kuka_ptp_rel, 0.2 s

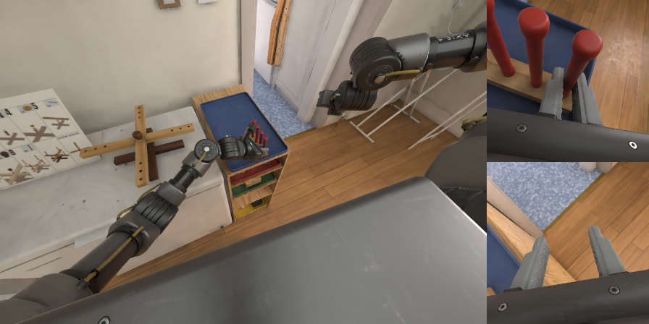R joints 122 62 -132 130 -75 -46 5, 512 -487 1080, 64 -37 -67, -50 -86 0, 46. L joints 40 -10 -53 70 -42 -33 -145, 510 -252 905, 22 -78 -58, -96 -28 1, 12. Torso joints 802. Base. Head -19 57. Camera 117 -23 1484, 52 -18 -84, -32 -95 0

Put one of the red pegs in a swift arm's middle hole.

R: PTP_REL {A1 0.02, A2 -0.03, A3 -0.01, A4 0.05, A5 -0.06, A6 -0.01, A7 0.11}
L: PTP_REL {A1 0.72, A2 0.14, A3 0.73, A4 2.19, A5 -2.09, A6 -1.54, A7 2.40}
L: GRIP(0.3)
